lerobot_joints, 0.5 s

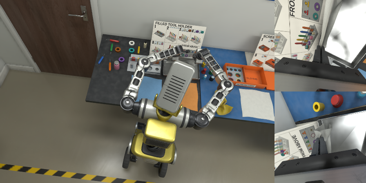R joints 97 32 -95 68 81 -67 -57, 653 -195 115, 47 5 -88, -88 -10 -47, 2. L joints 99 -3 -100 51 -101 74 -27, 633 -17 115, 47 5 -88, -87 -10 -47, 2. Torso joints 305. Base. Camera -487 112 1387, 49 6 -87, 22 -97 6
{"right_j1.pos": 97.4, "right_j2.pos": 31.6, "right_j3.pos": -95.3, "right_j4.pos": 68.4, "right_j5.pos": 81.4, "right_j6.pos": -67.0, "right_j7.pos": -57.2, "right_grip.pos": 2, "left_j1.pos": 99.3, "left_j2.pos": -2.6, "left_j3.pos": -99.6, "left_j4.pos": 50.7, "left_j5.pos": -101.3, "left_j6.pos": 74.1, "left_j7.pos": -27.2, "left_grip.pos": 2, "t1.pos": 305.1, "forward.pos": 0.0, "left.pos": 0.0, "turn_left.pos": 0.0}

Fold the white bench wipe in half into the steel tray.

{"right_j1.pos": 96.1, "right_j2.pos": 37.7, "right_j3.pos": -97.1, "right_j4.pos": 80.4, "right_j5.pos": 77.5, "right_j6.pos": -65.2, "right_j7.pos": -50.1, "right_grip.pos": 0, "left_j1.pos": 98.6, "left_j2.pos": 1.5, "left_j3.pos": -101.5, "left_j4.pos": 63.9, "left_j5.pos": -104.2, "left_j6.pos": 73.8, "left_j7.pos": -17.1, "left_grip.pos": 0, "t1.pos": 304.8, "forward.pos": 0.0, "left.pos": 0.0, "turn_left.pos": 0.0}
